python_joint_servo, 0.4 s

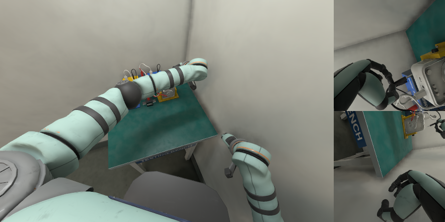R joints 2 15 -24 139 29 -117 20, 357 -197 869, 18 -49 -86, 83 54 -14, 12, tips 15 22 90, 15 57 92, 5 37 62. L joints 77 14 -59 55 43 -118 64, 651 137 973, 4 84 -55, -100 6 2, 0, tips 16 -31 90, 19 -44 92, 6 -38 53. Torso joints 263. Base. Head 14 49. Camera 122 18 1380, 56 16 -81, 24 -97 -3
right.servo_j([0.038, 0.262, -0.416, 2.430, 0.514, -2.051, 0.349])
right.gripper.move(0.012)
right.move_thumb(0.015, 0.022, 0.090)
right.move_index(0.015, 0.057, 0.092)
right.move_middle(0.005, 0.037, 0.062)
left.servo_j([1.339, 0.245, -1.035, 0.963, 0.751, -2.064, 1.119])
left.gripper.move(0.000)
left.move_thumb(0.016, -0.031, 0.090)
left.move_index(0.019, -0.044, 0.092)
left.move_middle(0.006, -0.038, 0.053)
torso.move(0.263)
base.move(0.000, 0.000, 0.000)
head.move(0.239, 0.850)

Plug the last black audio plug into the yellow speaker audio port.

right.move_index(0.015, 0.056, 0.092)
right.move_middle(0.005, 0.037, 0.063)
left.servo_j([1.315, 0.191, -1.137, 0.899, 0.627, -2.157, 1.169])
left.move_thumb(0.018, -0.039, 0.086)
left.move_index(0.018, -0.037, 0.087)
